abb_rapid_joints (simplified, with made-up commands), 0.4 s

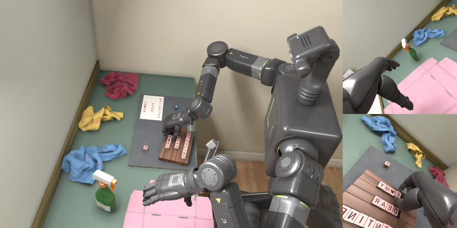R joints 85 33 -104 119 34 -79 97, 451 -77 47, 2 0 -100, 100 0 2, 4, tips 15 34 124, 16 61 125, 7 45 62, -10 43 56, -22 42 51. L joints 35 68 6 132 73 -103 37, 377 350 276, 0 0 -100, -100 0 0, 96, tips 15 12 123, 21 -106 124, 4 -106 125, -13 -107 122, -28 -104 102. Torso joints 240. Base. Camera 337 762 1014, 10 -71 -70, -97 -22 8
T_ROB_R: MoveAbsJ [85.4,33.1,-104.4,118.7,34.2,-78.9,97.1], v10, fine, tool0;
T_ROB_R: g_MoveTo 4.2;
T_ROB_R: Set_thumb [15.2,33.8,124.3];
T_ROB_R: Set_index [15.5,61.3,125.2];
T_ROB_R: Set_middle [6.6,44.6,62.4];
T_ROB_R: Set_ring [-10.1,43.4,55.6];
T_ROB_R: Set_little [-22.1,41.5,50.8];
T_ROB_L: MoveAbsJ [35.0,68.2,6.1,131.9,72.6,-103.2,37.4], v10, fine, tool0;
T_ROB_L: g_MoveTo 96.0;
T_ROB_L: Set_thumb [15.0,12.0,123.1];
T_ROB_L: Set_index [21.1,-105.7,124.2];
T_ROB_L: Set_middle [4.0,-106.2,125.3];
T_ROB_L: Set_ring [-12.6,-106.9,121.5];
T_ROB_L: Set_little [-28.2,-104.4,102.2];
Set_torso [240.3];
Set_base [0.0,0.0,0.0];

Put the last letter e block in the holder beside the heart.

T_ROB_R: MoveAbsJ [85.1,33.1,-104.5,118.6,33.8,-78.8,97.2], v10, fine, tool0;
T_ROB_R: g_MoveTo 0.0;
T_ROB_R: Set_thumb [15.7,37.8,123.3];
T_ROB_R: Set_index [16.0,57.3,124.2];
T_ROB_R: Set_middle [6.6,44.6,62.3];
T_ROB_R: Set_ring [-10.3,43.6,55.3];
T_ROB_R: Set_little [-21.5,41.7,51.5];
Set_base [-0.1,-0.2,0.0];
